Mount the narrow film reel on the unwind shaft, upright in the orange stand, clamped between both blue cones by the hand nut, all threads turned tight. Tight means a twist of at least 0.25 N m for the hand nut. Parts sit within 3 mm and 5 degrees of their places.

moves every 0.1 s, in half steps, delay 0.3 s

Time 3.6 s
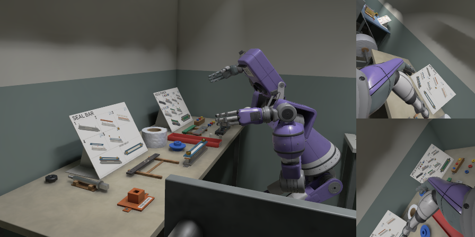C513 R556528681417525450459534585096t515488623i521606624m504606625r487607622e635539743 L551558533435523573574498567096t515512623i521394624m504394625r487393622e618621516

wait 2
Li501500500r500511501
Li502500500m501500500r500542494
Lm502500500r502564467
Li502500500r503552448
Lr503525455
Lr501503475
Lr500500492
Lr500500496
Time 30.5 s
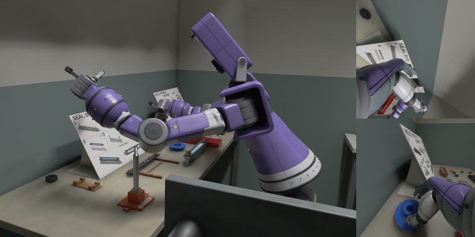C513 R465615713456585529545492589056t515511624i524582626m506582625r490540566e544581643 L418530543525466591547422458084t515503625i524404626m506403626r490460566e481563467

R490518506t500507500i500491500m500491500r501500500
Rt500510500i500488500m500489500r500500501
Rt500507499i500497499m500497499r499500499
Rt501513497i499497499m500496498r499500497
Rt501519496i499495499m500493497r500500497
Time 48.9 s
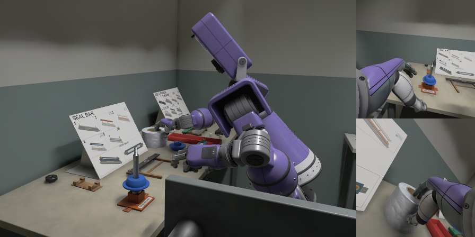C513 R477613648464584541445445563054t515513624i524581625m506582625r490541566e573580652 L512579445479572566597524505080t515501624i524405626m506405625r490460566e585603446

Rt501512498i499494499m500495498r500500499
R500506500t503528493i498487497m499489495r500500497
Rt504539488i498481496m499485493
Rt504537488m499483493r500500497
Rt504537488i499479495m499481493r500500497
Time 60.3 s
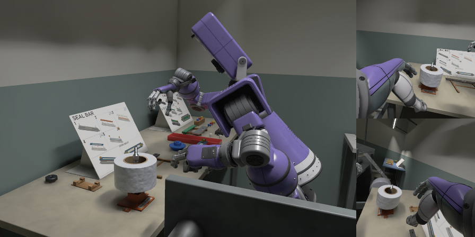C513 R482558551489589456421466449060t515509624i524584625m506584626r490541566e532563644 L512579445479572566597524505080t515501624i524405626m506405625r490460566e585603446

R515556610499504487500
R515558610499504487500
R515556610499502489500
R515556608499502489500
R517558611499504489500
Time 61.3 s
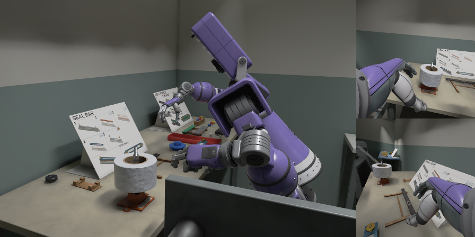C513 R492584611505588452412482456060t515509624i524584625m506584626r490541566e581557660 L512579445479572566597524505080t515501624i524405626m506405625r490460566e585603446

R516560592501504490500
R514560568500502492500
R514560533500500494500
R513558506
R509548490
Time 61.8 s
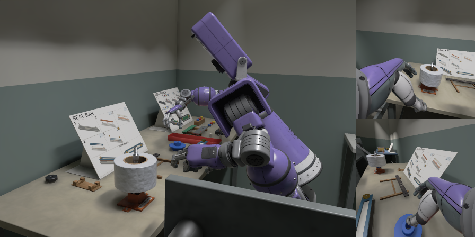C513 R497600639512586450409489459060t515509624i524584625m506584626r490541566e583557659 L512579445479572566597524505080t515501624i524405626m506405625r490460566e585603446

R506534487
R503518490
hold
hold
hold
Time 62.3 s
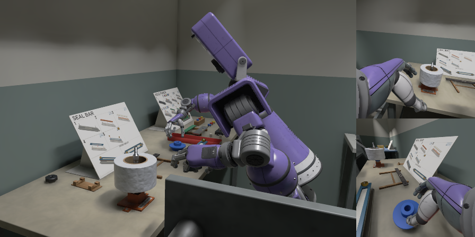C513 R500613642514585450409492459060t515509624i524584625m506584626r490541566e583561659 L512579445479572566597524505080t515501624i524405626m506405625r490460566e585603446

R502508494t500505500i500495500m500495500
R503518488t501506500i499497500m500497499r500500499
R504528485t500502500m500498500r500499500
R505530483t500502500i500499500m500498500
R504526485t500508499i500495499m500495499r500500499
R503518488t500504500i500495500m500495500r500501500
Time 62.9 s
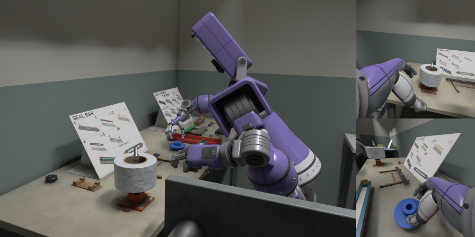C513 R500616640515586450409492459054t515513624i524581625m506581625r490541566e583561659 L512579445479572566597524505080t515501624i524405626m506405625r490460566e585603446

Rt500508500i500491500m500491500
Rt499501500i500500501m501500500r500500501
Rt500509499i500498500m500497499r500500498
Rt500516497i499496499m500496498r500500497
R501506498t500518496i499493498m499493498
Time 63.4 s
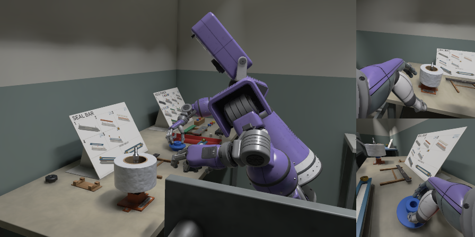C513 R501621637514586450409492460043t516518624i523576625m506576625r490541566e584563658 L512579445479572566597524505080t515501624i524405626m506405625r490460566e585603446

Rt500519496i499489498m500491498r500500497
Rr500500497
hold
R501504498r500501497
R501494498
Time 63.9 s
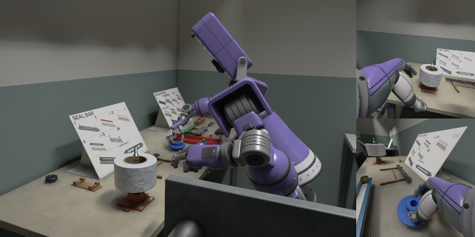C513 R501621637514586450409492459037t517522624i523575625m506573624r490541562e584563658 L512579445479572566597524505080t515501624i524405626m506405625r490460566e585603446

R501482498
R495462495t501515497i499492499m499494499r500501497
R490444491t501512498i499493499m499495500
R479428479t501513497m500495499
R469418469t502515497i499491499m500493499r500501499
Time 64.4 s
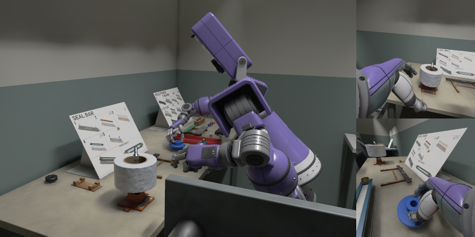C513 R501618637515586450409492459037t515522624i524574625m507573624r490542559e584562659 L512579445479572566597524505080t515501624i524405626m506405625r490460566e585603446

R463412461t502518496i499491498m500492498
R460408458t502519496i499490498e466502501
R458410457t502521495i499488497m500490497
R456408457i499489498
R458410457
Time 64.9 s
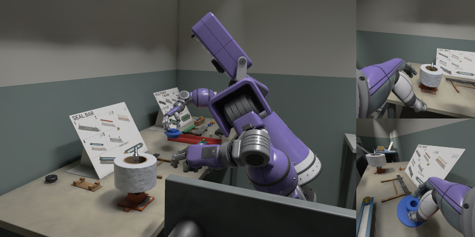C513 R495600631515586451409492459037t516521624i523574626m506573625r490543556e582559659 L512579445479572566597524505080t515501624i524405626m506405625r490460566e585603446

R459408455
R459410455
R459416460
R471438471
R483460481
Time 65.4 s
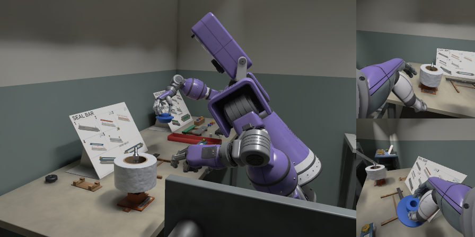C513 R482573618515586450409492459037t516521624i523574625m506573625r490543556e567561658 L512579445479572566597524505080t515501624i524405626m506405625r490460566e585603446

R492482492
R497494497
hold
hold
B500501503
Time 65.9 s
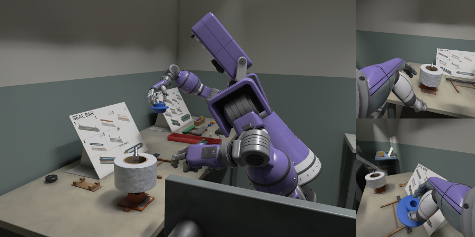C513 R477561612515585450409492459037t516521624i523574625m506573625r490543556e554560655 L512579445479572566597524505080t515501624i524405626m506405625r490460566e585603446

B502504512
B504509525
B506514538
B508519550
B509523559
B510526567
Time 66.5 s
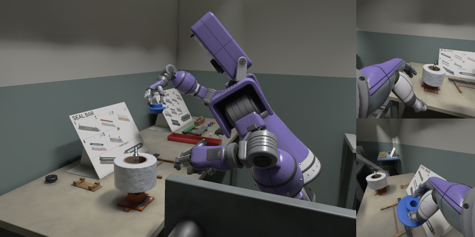C513 R471561604517585451411492455037t516521624i523574625m506573625r490543556e549560653 L515578440475572565596524510080t515501624i524405626m506405625r490460566e587603444

B510528573
B511529576
B511529576
B511528573
B510526570
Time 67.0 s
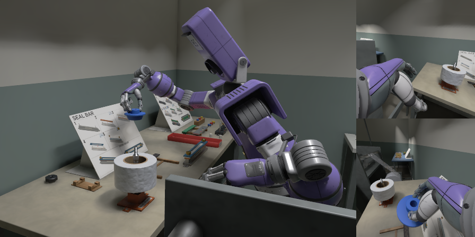C513 R449561563529585456425492435037t516521624i523574625m506573625r490543556e515560630 L531579413460572557591524533080t515501624i524405626m506405625r490460566e600603436

B509523562
R501498502500502500500 B508521554
B506517543
B505512532
B503506519
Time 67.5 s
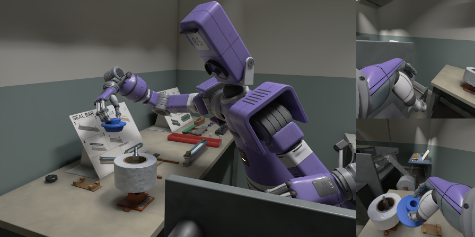C513 R438561514539585466444492417037t516521624i523574625m506573625r490543556e483560595 L555579390447572545580524555080t515501624i524405626m506405625r490460566e616603430

hold
hold
hold
hold
hold
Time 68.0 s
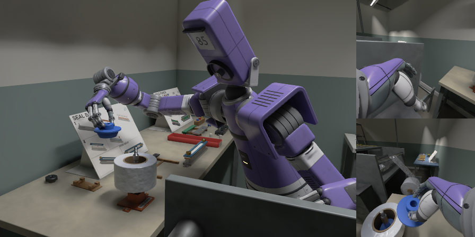C513 R437561498541585469451492413037t516521624i523574625m506573625r490543556e473560579 L564579385443572541575524562080t515501624i524405626m506405625r490460566e623603429

R533496484500504500500
R571492470500508500500
R596490462500508500500
R602494462500510500500
R586506468501508498500
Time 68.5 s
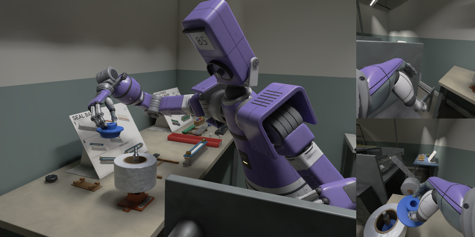C513 R442561496541586468449492415037t516521624i523574625m506572625r490543556e474560580 L564579385443572541575524562080t515501624i524405626m506405625r490460566e623603429

R565516477499506498500
R537526487
R511528497
R500518500500500500500
hold
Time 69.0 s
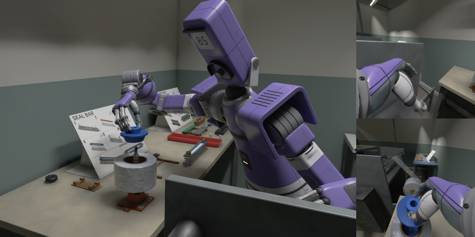C513 R463562487538586465442493419037t516521624i523574625m506572625r490543556e479558586 L564579385443572541575524562080t515501624i524405626m506405625r490460566e623603429

hold
hold
R501508502503500503500
R501520504505500505500
R501534504503500505500
R499540502501500502500
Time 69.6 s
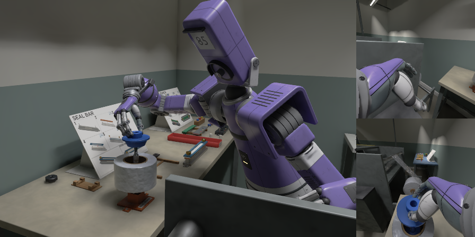C513 R464566487538586465442492419037t516521624i523574625m506572625r490543556e481559588 L564579385443572541575524562080t515501624i524405626m506405625r490460566e623603429

R500538500
R500532500
R500532500
R500534500t503521495
R500534500
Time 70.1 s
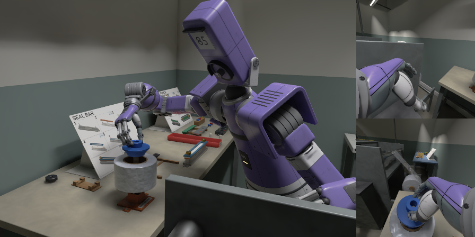C513 R464575488536587467443493418037t516521624i523574625m506572625r490543556e483561590 L564579385443572541575524562080t515501624i524405626m506405625r490460566e623603429

R500530500e507498506
R502524501
R502516501
R502508501
hold
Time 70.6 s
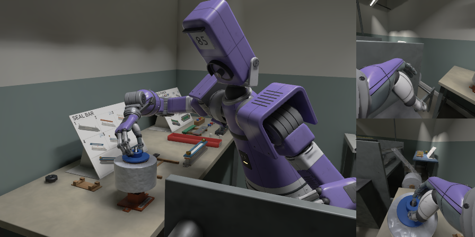C513 R464583488536587467443493418037t517521624i523574625m506572625r490543556e485562592 L564579385443572541575524562080t515501624i524405626m506405625r490460566e623603429

hold
Rt501516497i500492499m499493498
Rt500505499i500497499m500497499
Rt500499500i500501500m500501500
Rt500499500
Rt500498500i500502500m500502500
Rt500498500i500502500m500502500
R500502500t500493500i500505500m500506500r500499502
Rt499490500i500507500m500509501r500499505
Rt498489500i500504500m500510501r500499505
R500502500t497491500m500508501r500499505
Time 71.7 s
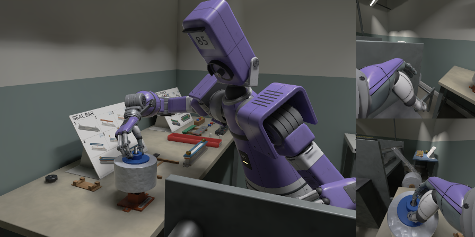C513 R464585488536587467442493419042t517519624i524577625m506575624r490543556e486562592 L564579385443572541575524562080t515501624i524405626m506405625r490460566e623603429

Rt497493500r500499505
Rt496495500r500499504
Rr500499503
Rt498499500r500499502
Rt499507500i500497500m500497500r500499500
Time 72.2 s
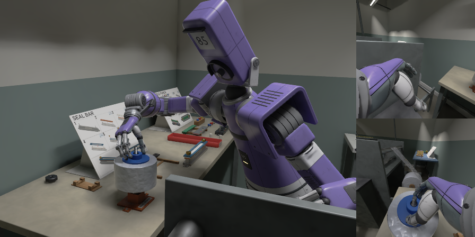C513 R464585488536587467443493418060t517510624i524582625m507586625r490541564e486562592 L564579385443572541575524562080t515501624i524405626m506405625r490460566e623603429

Rt499515499i500493500m500493499r500500497
R500502500t500522497i499490499m500489498
R498498501t499516498i499494500r500500497
R493488504i500493499m500493499r500500497
R482470512t500504500i500494500m500498501
R470456519502504501500t500502500i500496500
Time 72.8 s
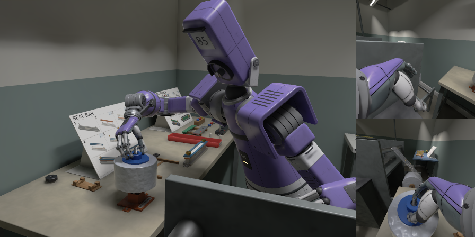C513 R464585488536587467443493418042t516521624i523577625m507580625r490540563e486562592 L564579385443572541575524562080t515501624i524405626m506405625r490460566e623603429

R453462528504510501500t500499500i500502500m500501500r500500501
R435478532508518502500t500491501i500508500m500505500r500500504
R415498536512526503500t499485501i500513500m500511500
R400516538514532502500t499486501r500500504
R389524541516538502500m500505501
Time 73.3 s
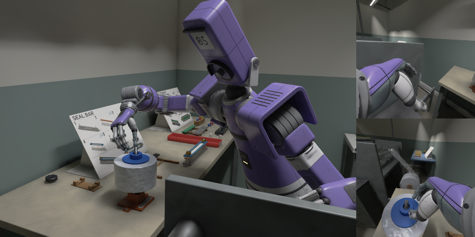C513 R457578492534588467440494420034t516525624i523573625m507575625r490540561e485559592 L564579385443572541575524562080t515501624i524405626m506405625r490460566e623603429

R384528542517540505500t500495500
R389530541517540505500
R389532541517542505500
R387536539519544505500
R390540538521546506500
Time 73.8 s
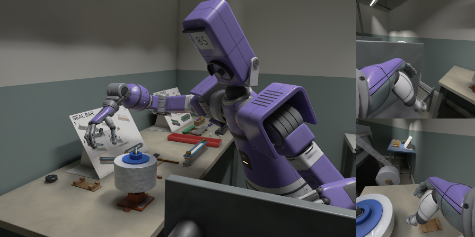C513 R433581502525592470421501439060t515510625i523585625m507585625r490540566e482560589 L564579385443572541575524562080t515501624i524405626m506405625r490460566e623603429

R392542536521548506500e467504453
R393544534521550506500
R391548534523552506500
R398552532523552506500
R409556527523548508500
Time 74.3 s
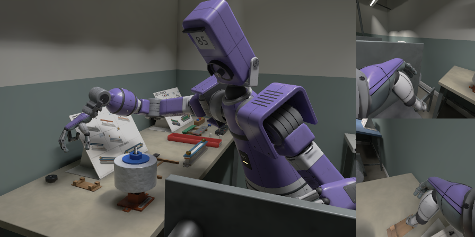C513 R400591514511597480402506479062t515508625i523585625m507585625r490540566e473563578 L564579385443572541575524562080t515501624i524405626m506405625r490460566e623603429

R423560522519540507500
R446564514513528506500
R467566507509516505500
R484554504505508504500
R496538501
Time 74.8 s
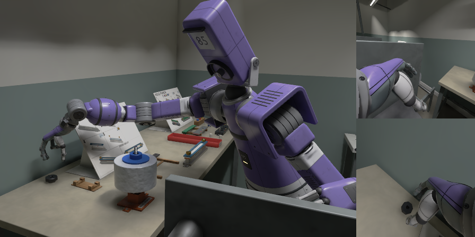C513 R375606524502600496403503524062t515508625i523585625m507585625r490540566e463565557 L564579385443572541575524562080t515501624i524405626m506405625r490460566e623603429

R501522498
hold
hold
hold
hold
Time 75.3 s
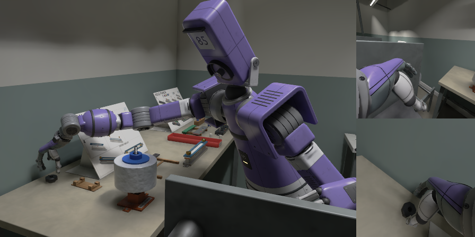C513 R370618525501600500405501532062t515508625i523585625m507585625r490540566e462568549 L564579385443572541575524562080t515501624i524405626m506405625r490460566e623603429

hold
R499500502
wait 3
R500510500
R500522500t500506500i500497500m500497500
R500534500t500502500i500498500m500498500
R500536500t500502500
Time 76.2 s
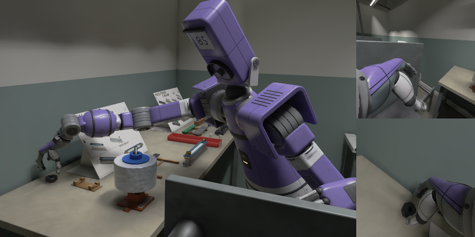C513 R370618525500600500405500532062t515508625i523585625m507585625r490540566e462568549 L564579385443572541575524562080t515501624i524405626m506405625r490460566e623603429

R500530500t500508499i500495500m500495499r500500499
R500520500t500504500m500495500r500500501
R500510500t500509500i500490500m500490500
Rt500502500i500499500m500499500r500500501
Rt500510499i500496500m500496499r500500498
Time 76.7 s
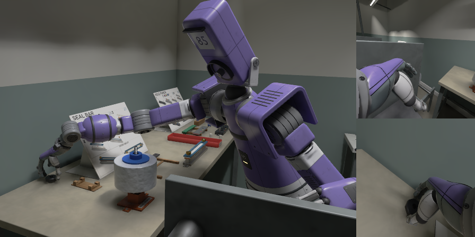C513 R370626525500600500405500532055t515512625i523583625m507582625r490540566e463571547 L564579385443572541575524562080t515501624i524405626m506405625r490460566e623603429

Rt501517497i500494499m499494498r500500497
Rt501519496i499491499m499491498r500500497
Rt501519496i499489498m500488497r500500497
Ri499488498m500488497r500500497
Rr500500497
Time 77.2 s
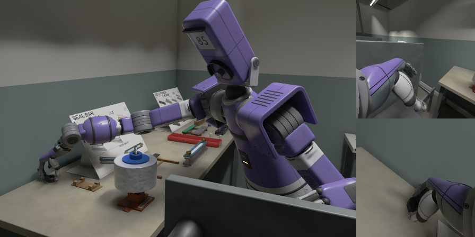C513 R370627525500600500405500532042t515520624i524577625m506577625r490540564e463571547 L564579385443572541575524562080t515501624i524405626m506405625r490460566e623603429

R500498500r500500497
R500488500
R502474499500498500500t501520495i499490498r500501497
R512458495500490500500e502486536
R526446489500482500500e506484554
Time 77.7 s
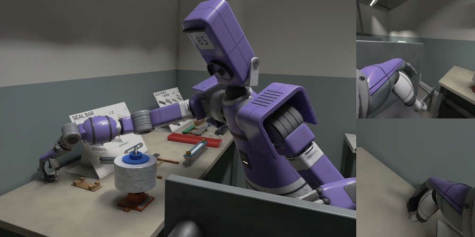C513 R370627525500600500405500532041t515520624i524575625m506575625r490540560e463571547 L564579385443572541575524562080t515501624i524405626m506405625r490460566e623603429

R547438480500466500500r500501498
R569434469500450500500
R583434465501442498500
R585436464499440498500
R590436461499440498500
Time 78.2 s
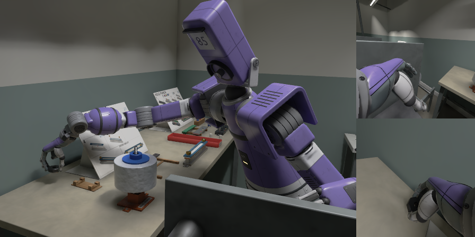C513 R378614522499600501401499513040t515520624i524575625m506575625r490542557e465569558 L564579385443572541575524562080t515501624i524405626m506405625r490460566e623603429

R592438461499440498500
R598438461499438498500
R601440460501438498500
R603442458501438498500e513474527
R603446458499438498500e509476519
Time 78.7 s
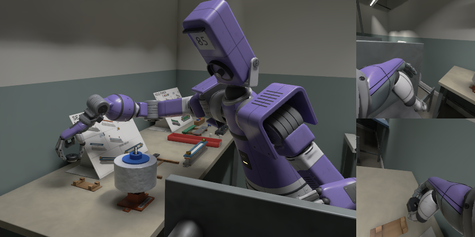C513 R401597511499600500409499459040t516520624i524575625m506575625r490542556e472564576 L564579385443572541575524562080t515501624i524405626m506405625r490460566e623603429

R607446457499438496500e505482512
R607446457501440496500e498486501
R607446459501438498500
R609448458499438498500
R610446456499438498500
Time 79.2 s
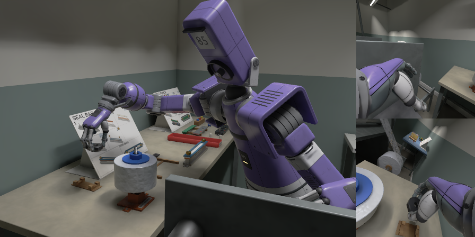C513 R429582500499600500445500417040t516520624i524575625m506575625r490542556e475558582 L564579385443572541575524562080t515501624i524405626m506405625r490460566e623603429

R605450459499440498500
R589466465501450498500
R568488473501462498500
R537508486499478498500
R514522496
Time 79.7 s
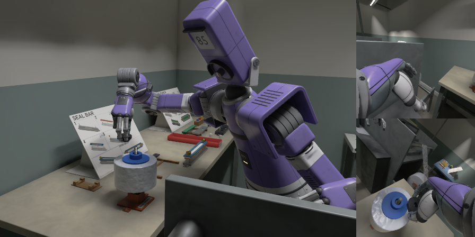C513 R457568489499600500497500400040t516520624i524575625m506575625r490542556e471556577 L564579385443572541575524562080t515501624i524405626m506405625r490460566e623603429

R502518499
hold
hold
hold
R501502502
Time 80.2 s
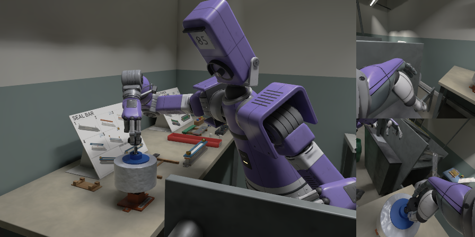C513 R464571487500600500510500401040t516520624i524575625m506575625r490542556e470558574 L564579385443572541575524562080t515501624i524405626m506405625r490460566e623603429

R503506503
R503510503502500501500
R503514503
R502516501
R502518501
R500518500
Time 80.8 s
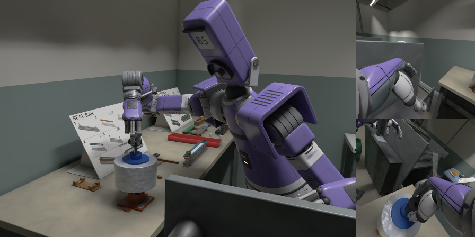C513 R465572487500600500510500400040t516520624i524575625m506575625r490542556e470558575 L564579385443572541575524562080t515501624i524405626m506405625r490460566e623603429

R500516500
R500512500
R500506500
R499502502
R499502502
